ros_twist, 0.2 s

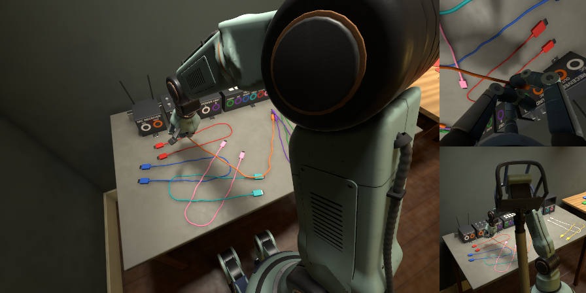R 496 121 95, 27 8 -96, 91 29 28, 14, tips 0 28 103, 8 -1 129, -8 -1 130. Base. Camera 48 180 589, 56 -25 -79, -41 -91 0

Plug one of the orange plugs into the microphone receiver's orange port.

twist: {linear: {x: 0.049, y: 0.215, z: -0.004}, angular: {x: -0.01, y: -0.01, z: -0.72}}
gripper: {position: 0.011}
thumb: {thumb_x: 0.000, thumb_y: 0.000, thumb_z: 0.000}
index: {index_x: 0.000, index_y: 0.000, index_z: 0.000}
middle: {middle_x: 0.000, middle_y: 0.000, middle_z: 0.000}
cmd_vel: {linear: {x: 0.000, y: 0.000}, angular: {z: 0.00}}
